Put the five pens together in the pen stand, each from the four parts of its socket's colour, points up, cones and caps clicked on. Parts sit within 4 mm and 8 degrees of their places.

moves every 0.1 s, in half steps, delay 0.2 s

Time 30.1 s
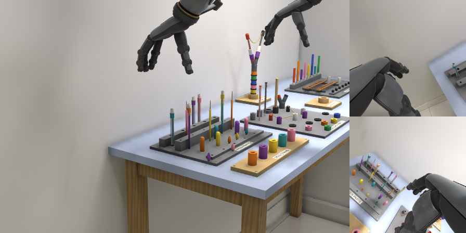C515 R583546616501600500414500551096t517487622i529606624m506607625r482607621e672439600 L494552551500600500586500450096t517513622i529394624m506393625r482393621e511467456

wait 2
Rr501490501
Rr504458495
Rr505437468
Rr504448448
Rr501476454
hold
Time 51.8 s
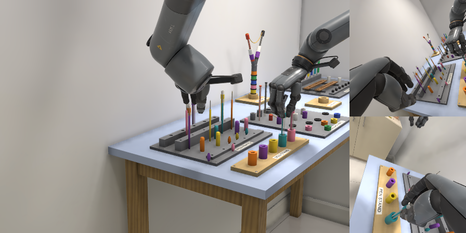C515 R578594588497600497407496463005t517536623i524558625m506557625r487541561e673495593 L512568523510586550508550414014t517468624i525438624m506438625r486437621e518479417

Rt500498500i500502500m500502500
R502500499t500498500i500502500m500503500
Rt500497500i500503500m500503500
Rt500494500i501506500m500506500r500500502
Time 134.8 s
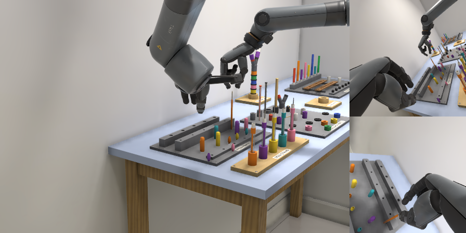C515 R545582632500600499401500512004t517532624i525561625m506544575r487540566e642515586 L512568524510586550508550414014t517468624i525438624m506438625r486437621e518479417

hold
hold
R500514500
R502526499
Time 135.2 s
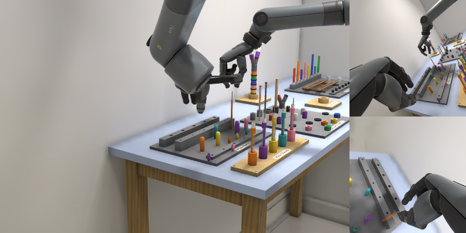C515 R545582633500600500401500513004t517532624i525561625m506544575r487540566e642515586 L512568523510586550508550414014t517468624i525438624m506438625r486437621e518479417

R502530499
R499524498
R500514500
R500504500
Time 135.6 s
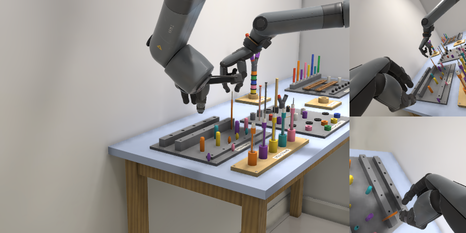C515 R545587633500600500401501512004t517532624i525561625m506544575r487540566e640515585 L512568524510586550508550414014t517468624i525438624m506438625r486437621e518479417

hold
hold
Rt500503500i500496500
Rt500505500i500494500
R500500500500502500500
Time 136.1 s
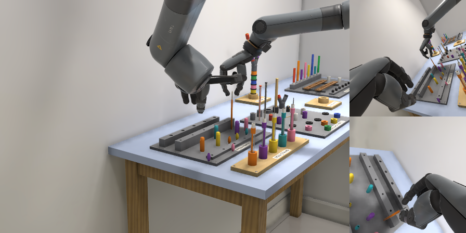C515 R545588633500600500401500512004t517532624i525561625m506544575r487540566e640516585 L512568523510586550508550414014t517468624i525438624m506438625r486437621e518479417

Rt500504500i500494500
Rt500504500i500494500
Rt500504500
R500496500t500505500
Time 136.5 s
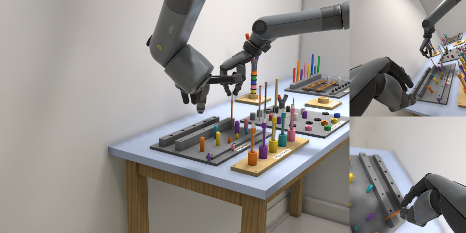C515 R545588633500600500401500513000t517537624i524554626m506544575r487540566e640516585 L512568524510586550508550414014t517468624i525438624m506438625r486437621e518479417

R500476500t500503499i499496499m500500499
R500456500t501502499m500500498r500500498
R501446497500498500500m500500497
R502446487500496500500
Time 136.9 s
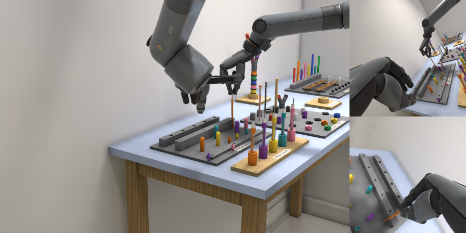C515 R545585633500600500401500513000t516538624i524551625m506544574r487540566e642515586 L512568524510586550508550414014t517468624i525438624m506438625r486437621e518479417

R504448465500490500500
R503452442498486501500
R505458423498484501500t501503499m500500499r500501499
R506462412498480501500e533506485
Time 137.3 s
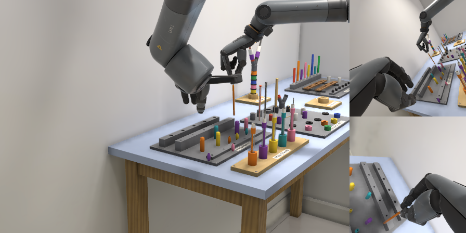C515 R545573627500600500400500508000t516538624i524551625m506544572r487540564e648514586 L512568524510586550508550414014t517468624i525438624m506438625r486437621e518479417

R506468408498480501500
R506472406496480501500
R505476404496478501500
R505476404499478503500
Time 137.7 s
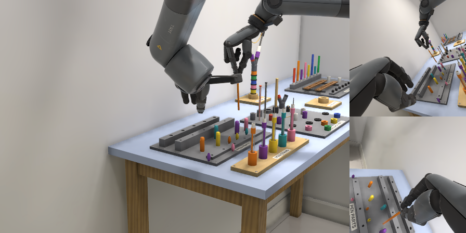C515 R546565608499600499400499494000t517538624i524551625m506544571r487541563e655515583 L512568523510586550508550414014t517468624i525438624m506438625r486437621e518479417

R505478404499480503500
R505478404496480501500
R505480404496480501500
R505480404498480501500
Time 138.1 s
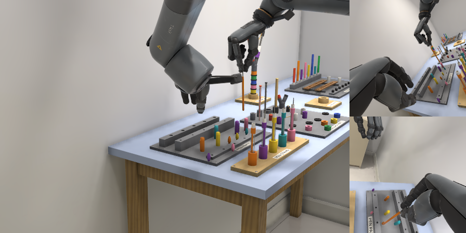C515 R547560587498600498402497478000t517538624i524551625m506544571r487541563e659516581 L512568524510586550508550414014t517468624i525438624m506438625r486437621e518479417

R506482406498480501500
R505486410498480501500
R505490423498482501500
R503494438499486503500
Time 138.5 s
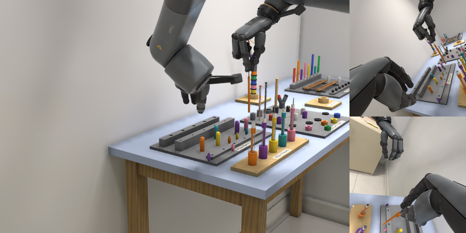C515 R548556566497600496407496464000t517538624i524551625m506544571r487541563e659517578 L512568524510586550508550414014t517468624i525438624m506438625r486437621e518479417

R503502455499490503500
R501506470498494501500
R500504485
hold
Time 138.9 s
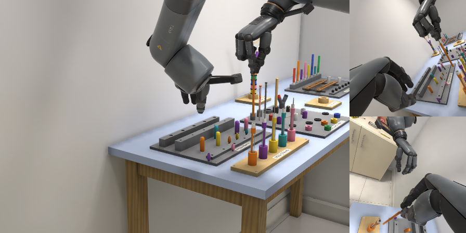C515 R549555554497600495411495455000t517538624i524551625m506544571r487541563e659519577 L512568523510586550508550414014t517468624i525438624m506438625r486437621e518479417

hold
hold
hold
R502504499
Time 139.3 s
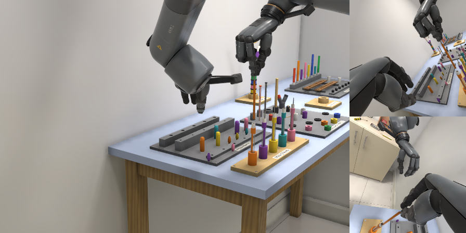C515 R549556553497600495411495455000t517538624i524551625m506544571r487541563e658519577 L512568524510586550508550414014t517468624i525438624m506438625r486437621e518479417

R500506500498500501500
R500508500
R500506500499500503500
R500504500
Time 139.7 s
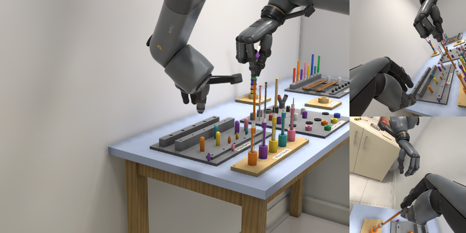C515 R549556553496600494411494455000t517538624i524551625m506544571r487541563e659519577 L512568523510586550508550414014t517468624i525438624m506438625r486437621e518479417

R500502500498500501500
Re500504494
hold
hold
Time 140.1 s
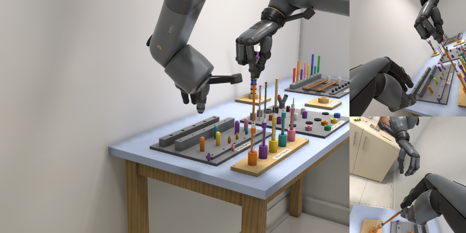C515 R549557553496600493411493455000t517538624i524551625m506544571r487541563e659519576 L512568523510586550508550414014t517468624i525438624m506438625r486437621e518479417

R502502499
R502504499
R502508499
R500510500
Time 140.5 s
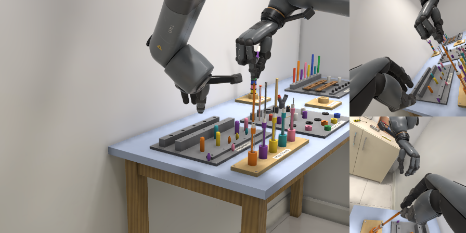C515 R549558553496600493411493455000t517538624i524551625m506544571r487541563e659519575 L512568523510586550508550414014t517468624i525438624m506438625r486437621e518479417

R500512500
R500510500
R500506500
hold
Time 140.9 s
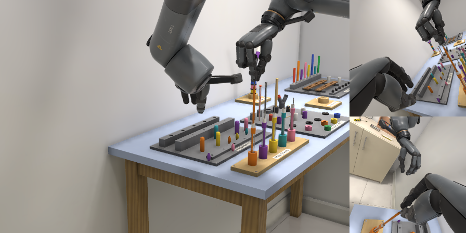C515 R549560553496600493411493455000t517538624i524551625m506544571r487541563e660519575 L512568524510586550508550414014t517468624i525438624m506438625r486437621e518479417

hold
hold
R500516500
R500534500
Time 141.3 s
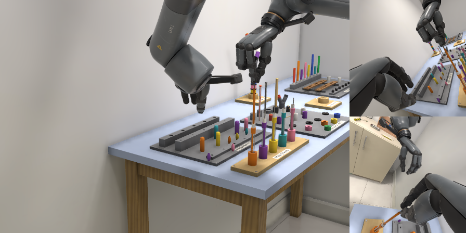C515 R549561553496600493411493455000t517538624i524551625m506544571r487541563e660520575 L512568524510586550508550414014t517468624i525438624m506438625r486437621e518479417

R502544499
R502546499
R502548499
R500548500
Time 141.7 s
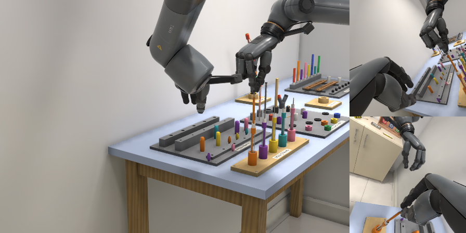C515 R549569553496600493411493455000t517538624i524551625m506544571r487541563e660520573 L512568524510586550508550414014t517468624i525438624m506438625r486437621e518479417

R500548500
R501548502
R501548502
R500544500
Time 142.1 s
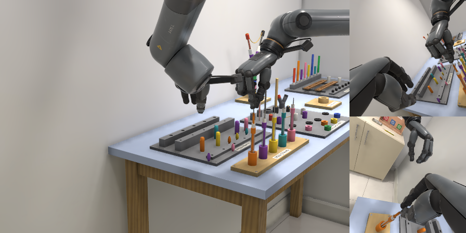C515 R549580553496600493411493455000t517538624i524551625m506544571r487541563e659522571 L512568523510586550508550414014t517468624i525438624m506438625r486437621e518479417

R500526500
R500508500
hold
hold
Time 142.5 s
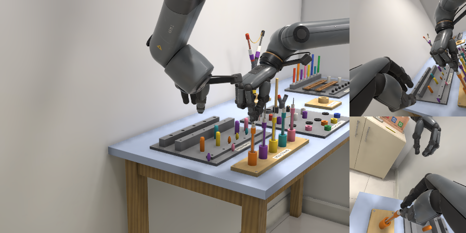C515 R549586553496600493411493455000t517538624i524551625m506544571r487541563e658522571 L512568523510586550508550414014t517468624i525438624m506438625r486437621e518479417

R502500499t501502499i500498499
R500502500t500501500i500499500
R500500500t500499500i500501500
Rt500499500i500501500
Rt500498500i500502500
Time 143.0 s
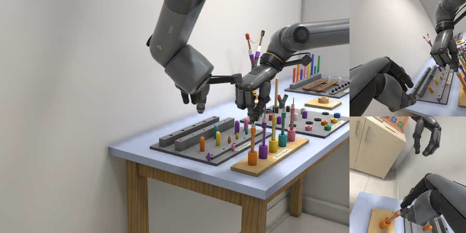C515 R549586553496600493411493455000t516537624i524552625m506544571r487541563e658522570 L512568523510586550508550414014t517468624i525438624m506438625r486437621e518479417

Rt500497500i500503500
Rt500494500i500507500m500500501r500500501
Ri501508500m500500502r500500502
Rt501497500m500500503r500499502
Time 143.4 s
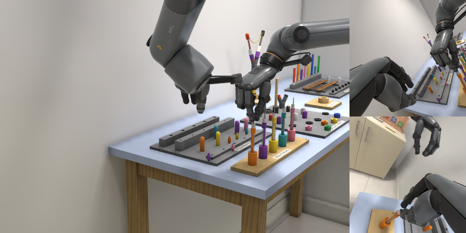C515 R549586553496600493411493455000t516534624i524555625m506544571r487541564e658522570 L512568523510586550508550414014t517468624i525438624m506438625r486437621e518479417

Rr500499502
Rm500500502
R500498500r500500501
R500486500
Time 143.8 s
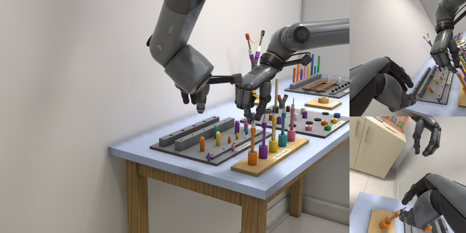C515 R549586553496600493411493455005t517531624i525561625m506544574r487540566e658522570 L512568524510586550508550414014t517468624i525438624m506438625r486437621e518479417

R500470500
R500462500
R500460500e505498503
R500460500e503498501
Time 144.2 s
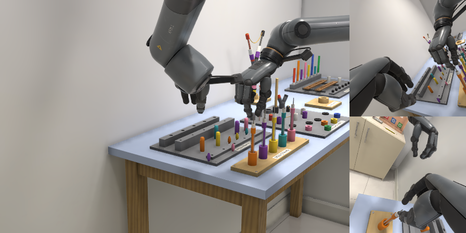C515 R549581553496600493411493455005t517531624i525561625m506544575r487540567e659522571 L512568524510586550508550414014t517468624i525438624m506438625r486437621e518479417

R499462498
R500474500
hold
hold
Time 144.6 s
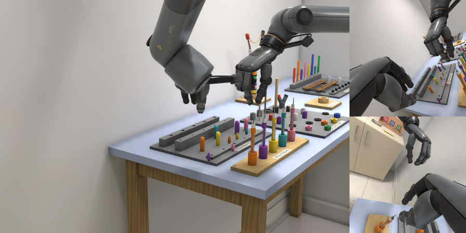C515 R549573553496600493411493455005t517531624i525561625m506544575r487540567e660521572 L512568523510586550508550414014t517468624i525438624m506438625r486437621e518479417

hold
Ri500501500
Rt499493502i501510502m500500508
Rt499478503i502525503m500509528
Rt500465500i503534500m500535545
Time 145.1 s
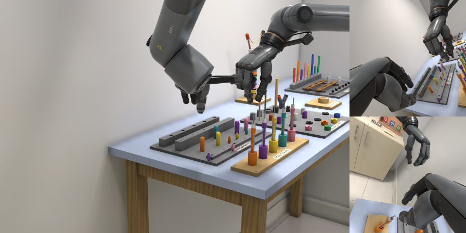C515 R549573553496600493411493455008t517529624i525564626m506543577r487540567e660521572 L512568523510586550508550414014t517468624i525438624m506438625r486437621e518479417

Rt501465496i503533496m500557539
Rt501476495i502521495m500547521
Rt500488497m500529503
Rm500514500
